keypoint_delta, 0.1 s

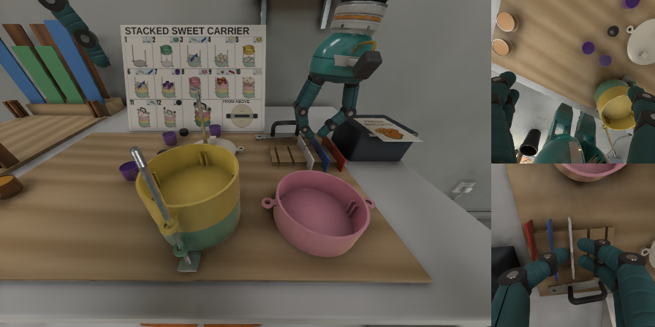R 137 140 293, -8 100 0, -100 -8 1, 10, tips 0 -15 145, 12 13 146, -12 13 146. L -248 14 208, 0 100 0, 89 0 45, 126, tips 0 75 145, 12 -74 146, -12 -74 147. Base. Head 0 37. Camera 232, 0 60 80, 100 0 0

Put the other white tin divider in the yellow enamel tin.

R500512501505500500496499500t500499500i500500500m500500500 L500500500t500500500i500500500m500500500 B500500500
